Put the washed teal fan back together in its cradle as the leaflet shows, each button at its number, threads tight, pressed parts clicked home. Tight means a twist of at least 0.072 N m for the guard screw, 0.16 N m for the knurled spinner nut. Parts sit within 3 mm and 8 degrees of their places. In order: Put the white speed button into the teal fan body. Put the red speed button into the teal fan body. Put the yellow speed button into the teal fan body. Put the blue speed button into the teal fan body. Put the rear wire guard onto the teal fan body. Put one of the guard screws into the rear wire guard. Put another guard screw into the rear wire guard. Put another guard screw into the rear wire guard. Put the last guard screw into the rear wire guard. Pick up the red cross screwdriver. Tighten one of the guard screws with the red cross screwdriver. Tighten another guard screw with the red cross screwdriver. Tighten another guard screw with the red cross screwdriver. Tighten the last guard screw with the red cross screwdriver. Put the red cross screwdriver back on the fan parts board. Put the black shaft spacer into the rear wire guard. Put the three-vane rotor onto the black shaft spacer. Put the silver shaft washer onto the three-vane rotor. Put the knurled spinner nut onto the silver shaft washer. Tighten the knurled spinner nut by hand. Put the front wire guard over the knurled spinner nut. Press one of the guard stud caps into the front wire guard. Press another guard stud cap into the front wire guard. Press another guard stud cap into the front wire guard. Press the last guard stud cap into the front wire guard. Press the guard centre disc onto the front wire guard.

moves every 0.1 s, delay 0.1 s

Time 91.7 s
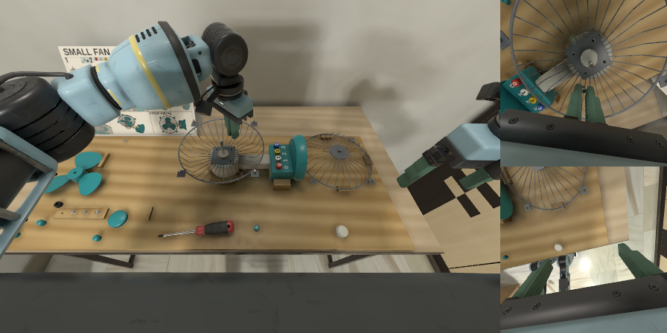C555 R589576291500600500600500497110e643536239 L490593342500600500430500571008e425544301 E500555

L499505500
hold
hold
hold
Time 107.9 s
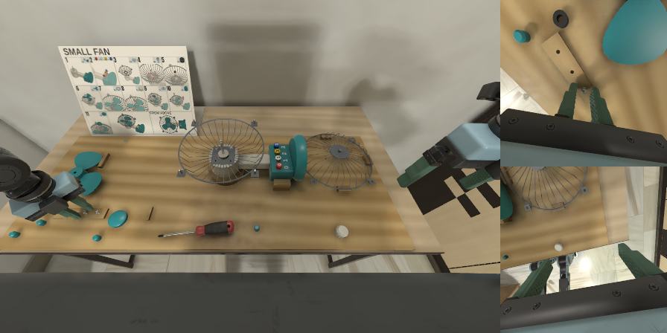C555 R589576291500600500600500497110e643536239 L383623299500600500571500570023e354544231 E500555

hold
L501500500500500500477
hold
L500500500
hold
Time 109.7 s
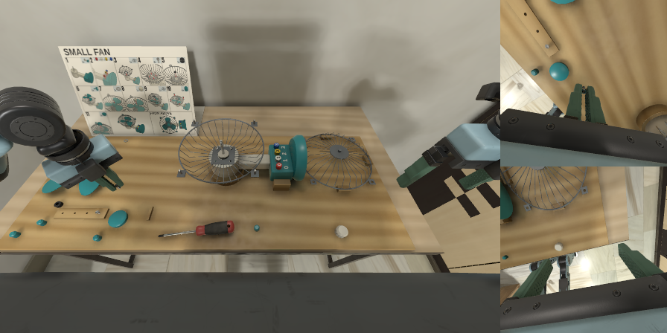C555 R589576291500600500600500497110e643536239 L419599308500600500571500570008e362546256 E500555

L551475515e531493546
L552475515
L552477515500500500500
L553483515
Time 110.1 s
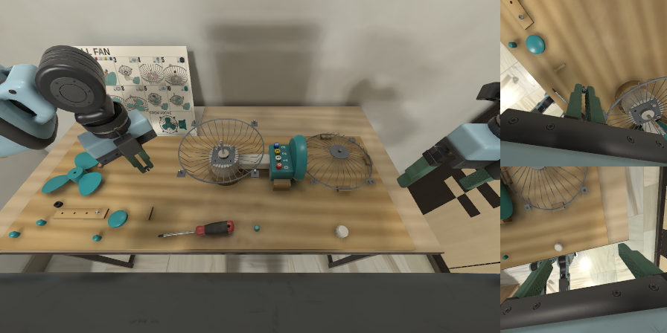C555 R589576291500600500600500497110e643536239 L438590314500600500571500571008e375543275 E500555

L555489515
L556496516e548495533
L556503516e548496528
L555506515
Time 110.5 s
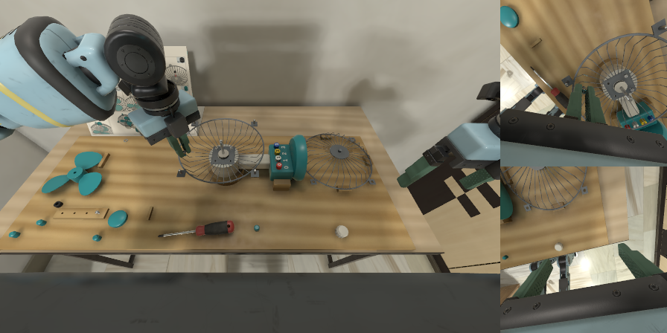C555 R589576291500600500600500497110e643536239 L465583321500600500571500571008e395541291 E500555

L551509514
L539517511
L526526508
L512527504
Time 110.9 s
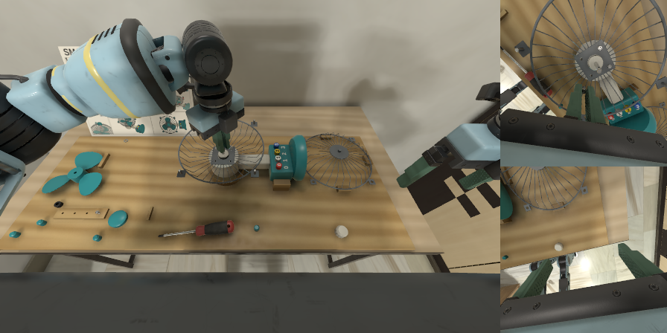C555 R589576291500600500600500497110e643536239 L486588326500600500571500571008e414543299 E500555

L503522502
L499513500
hold
hold
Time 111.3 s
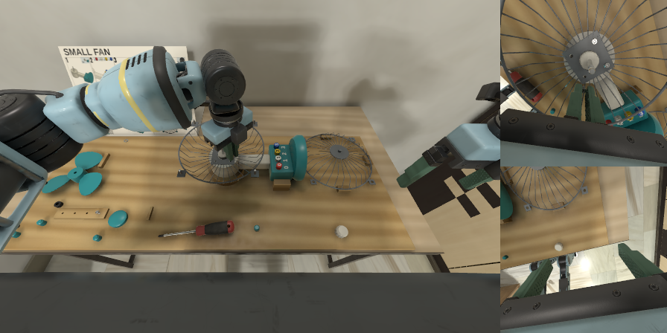C555 R589576291500600500600500497110e643536239 L489596327500600500571500571007e417548299 E500555

hold
L499501501
L498502502
L497503503
L497504503
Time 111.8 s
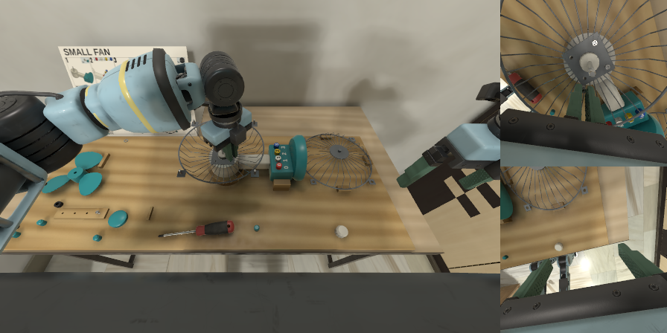C555 R589576291500600500600500497110e643536239 L489597327500600500571500571007e417548299 E500555

L497504503
L497504503
L497504503
L498505502
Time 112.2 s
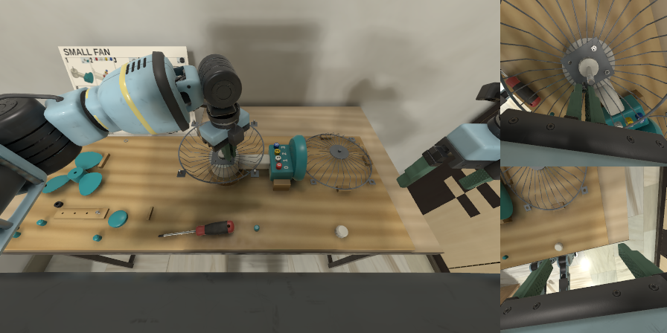C555 R589576291500600500600500497110e643536239 L487599329500600500571500571007e416549299 E500555

L500505501
L500505500
L500505500
L500506500
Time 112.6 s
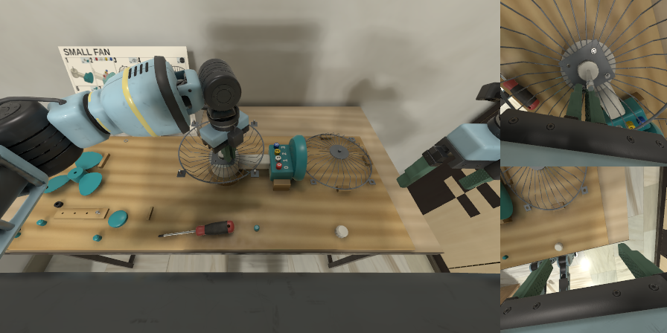C555 R589576291500600500600500497110e643536239 L487601329500600500571500571007e416550299 E500555

L500506500
L500506500
L500500500500500500500
hold
hold
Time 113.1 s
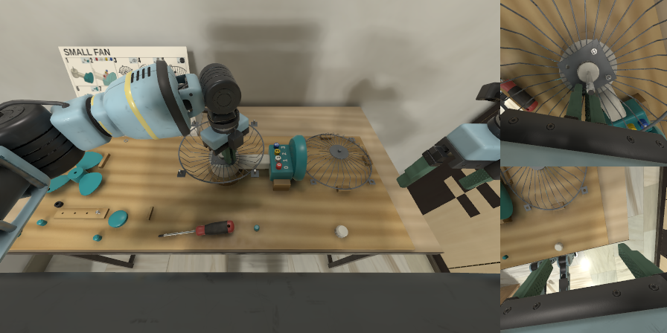C555 R589576291500600500600500497110e643536239 L487603330500600500571500571007e416551299 E500555

hold
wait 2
L500500500500500500513
hold
hold
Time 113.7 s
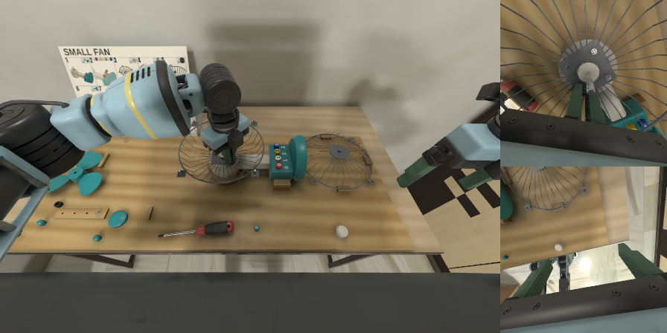C555 R589576291500600500600500497110e643536239 L487603329500600500571500571011e416551299 E500555

hold
hold
hold
L500490499
L499479499
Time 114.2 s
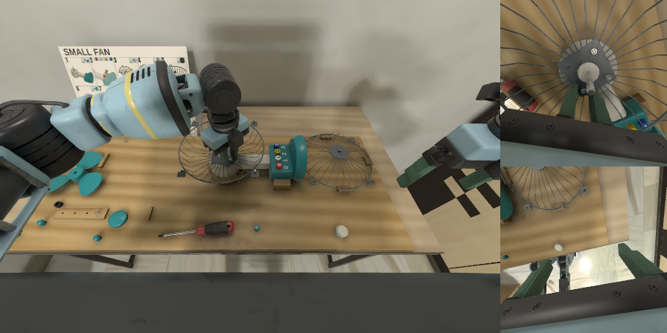C555 R589576291500600500600500497110e643536239 L487603329500600500571500571020e416551299 E500555

L497465499
L491458497
L474465491
L456482484e458491485
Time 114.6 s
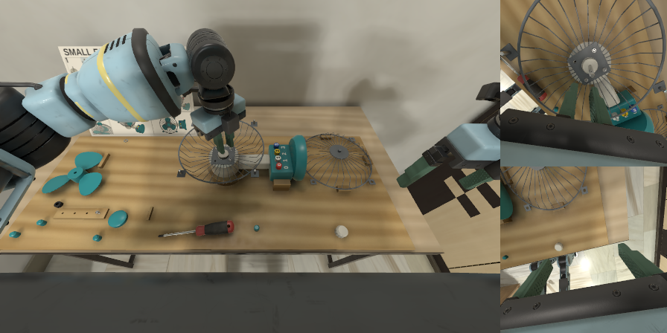C555 R589576291500600500600500497110e643536239 L484587328501600501571499571020e414545299 E500555

L445494480e449496478
L443499479
L444505479
L445509479
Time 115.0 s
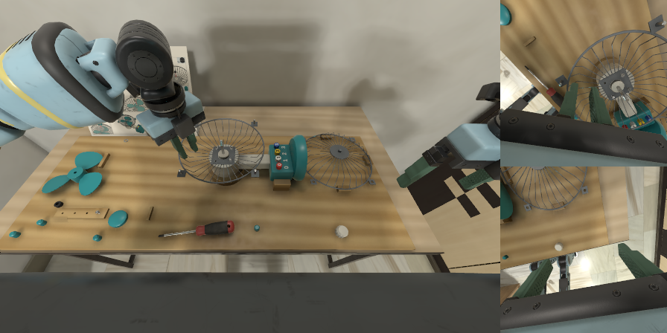C555 R589576291500600500600500497110e643536239 L464585321501600501571499571020e394543290 E500555

L447516480499500501500
L448521481
L449525481e463504456
L450525481e466502453
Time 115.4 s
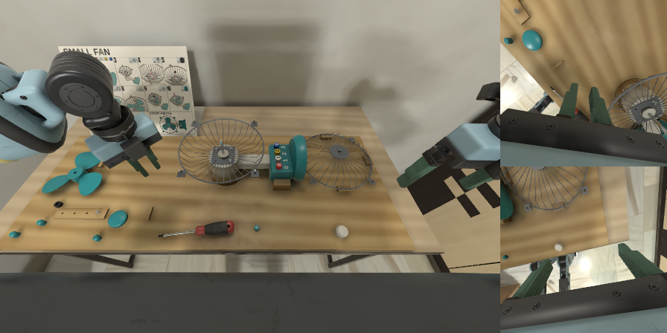C555 R589576291500600500600500497110e643536239 L438592312500600500571500571020e375546274 E500555

L450525481e470500452
L450526482
L450526482
L452523483
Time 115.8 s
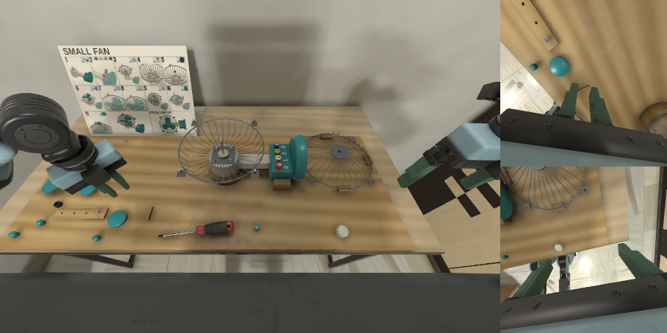C555 R589576291500600500600500497110e643536239 L416603304500600500571500571020e361546253 E500555

L458521484
L464518487
L472515490
L479511492
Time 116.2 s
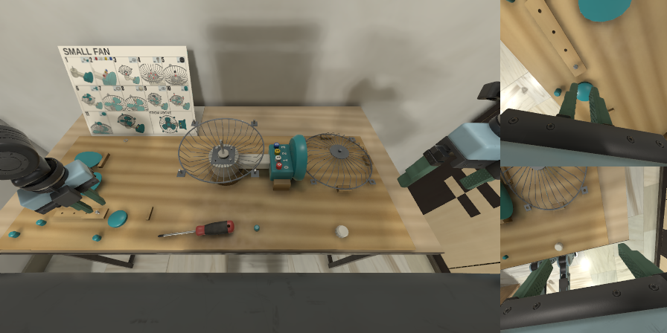C555 R589576291500600500600500497110e643536239 L398612298500600500571500571020e355545237 E500555

L488506496
hold
hold
hold
hold
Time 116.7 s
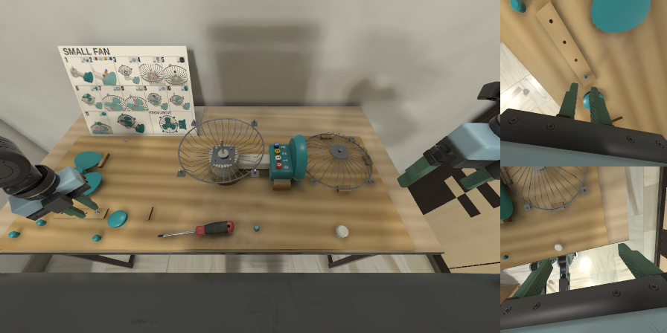C555 R589576291500600500600500497110e643536239 L394614296500600500571500570020e354544232 E500555

L497508504
L494517507
L495521506
L497518503
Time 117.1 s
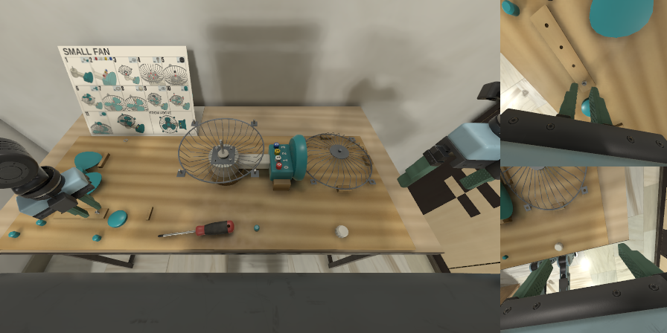C555 R589576291500600500600500497110e643536239 L393619298500600500571500571020e355545233 E500555

L499510501
L500503500
hold
hold
L500500500500500500480
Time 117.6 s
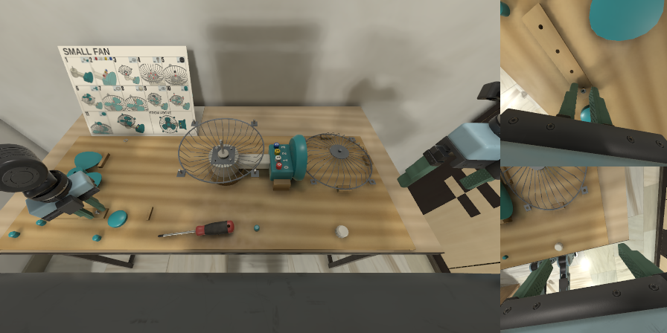C555 R589576291500600500600500497110e643536239 L392623299500600500571500570020e355546235 E500555

hold
hold
hold
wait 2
L500487500
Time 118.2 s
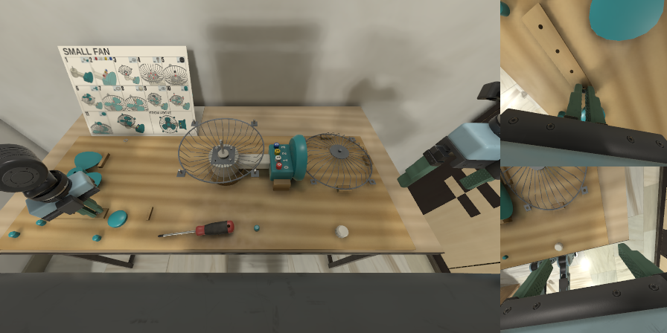C555 R589576291500600500600500497110e643536239 L392623299500600500571500570008e355546235 E500555

L503475501500498500500
L517473507500490500500
L534477514500482500500
L544478518500478500500e510504537
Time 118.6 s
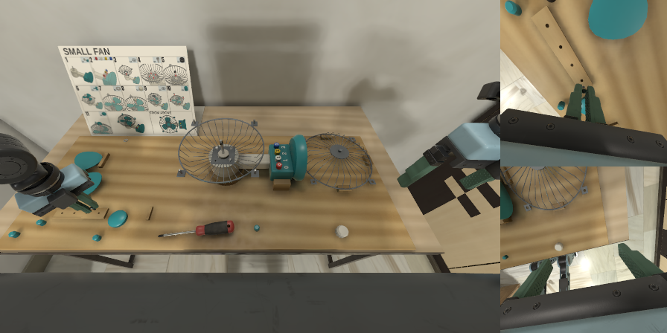C555 R589576291500600500600500497110e643536239 L395614300500600500566500575008e355545236 E500555

L547476519500475500500
L549475519500474500500
L549476519500474500500
L548475520500474500500
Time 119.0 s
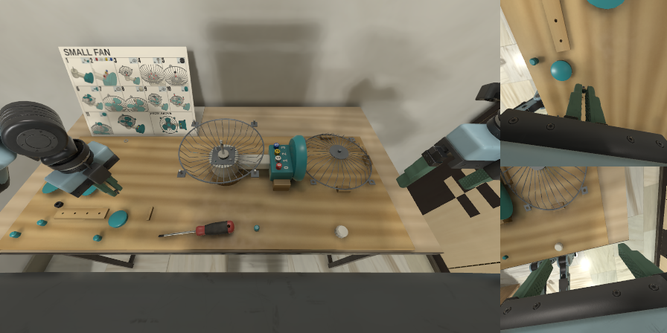C555 R589576291500600500600500497110e643536239 L415605308500600500536500593008e361548253 E500555

L548475519500474500500e527496545
L549476519500474500500
L549476519500474500500
L549476520500474499500
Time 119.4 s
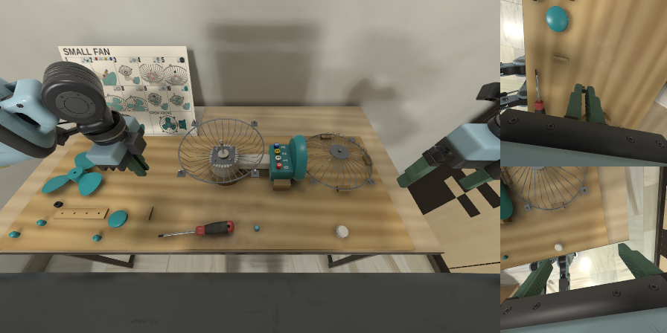C555 R589576291500600500600500497110e643536239 L436594316499600500498500600008e373547272 E500555

L550479520500473500500
L551483521500472500500
L552489521501472500500
L550496520501473500500e546494526
